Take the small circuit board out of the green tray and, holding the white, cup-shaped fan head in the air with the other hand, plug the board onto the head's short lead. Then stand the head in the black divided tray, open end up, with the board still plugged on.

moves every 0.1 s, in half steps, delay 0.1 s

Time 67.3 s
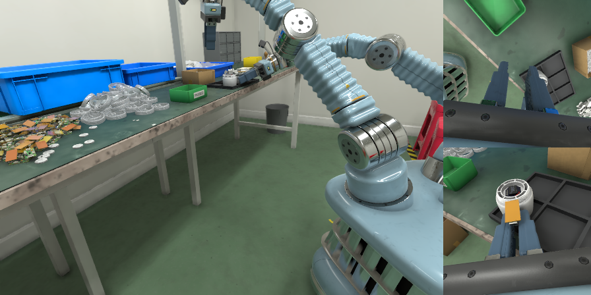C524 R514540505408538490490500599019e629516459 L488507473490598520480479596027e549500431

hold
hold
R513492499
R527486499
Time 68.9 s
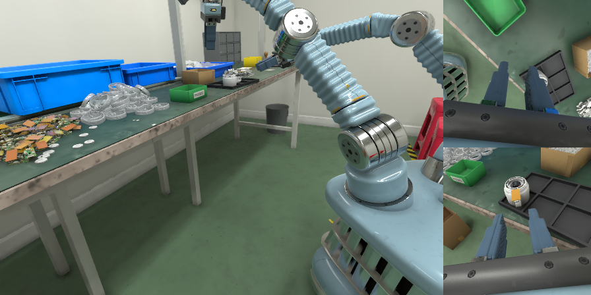C524 R534529507408538491490500599034e644500456 L488507473490598520480479596027e549500431

hold
hold
hold
hold
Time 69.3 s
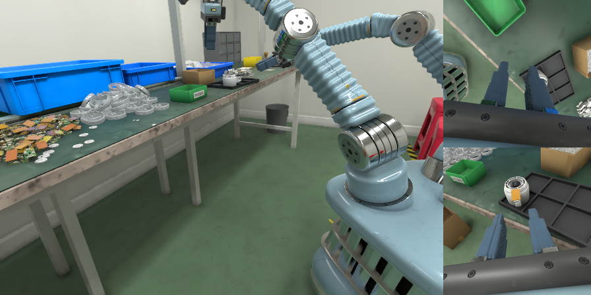C524 R534529507408538491490500599034e645500456 L488507473490598520480479596027e549500431

hold
hold
hold
hold
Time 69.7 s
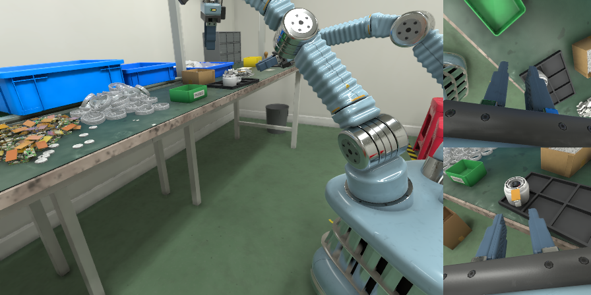C524 R534529507408538491490500599034e645500456 L488507473490598520480479596027e549500431

done
